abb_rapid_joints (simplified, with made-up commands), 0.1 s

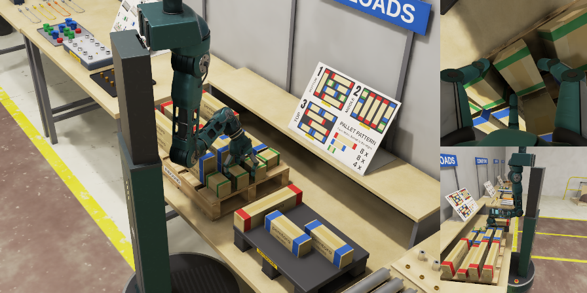R joints -39 -16 116 -40 -94 -102, 290 80 159, 0 0 -100, -72 69 0, 95, tips 0 -56 153, 48 28 152, -48 28 153. Torso joints 720. Base. Camera -377 -1626 1520, 27 78 -56, 94 -33 -1
MoveAbsJ [-39.2,-15.7,116.4,-39.9,-93.8,-102.2], v10, fine, tool0;
g_MoveTo 94.6;
Set_thumb [0.0,-56.0,152.6];
Set_index [48.0,27.7,152.4];
Set_middle [-47.9,27.7,152.7];
Set_torso [719.6];
Set_base [0.0,0.0,0.0];

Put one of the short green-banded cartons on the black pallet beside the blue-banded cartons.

MoveAbsJ [-39.2,-15.9,115.8,-39.9,-93.1,-101.7], v40, fine, tool0;
g_MoveTo 95.2;
Set_thumb [0.0,-56.2,152.6];
Set_index [48.0,27.5,152.3];
Set_middle [-47.9,27.5,152.6];
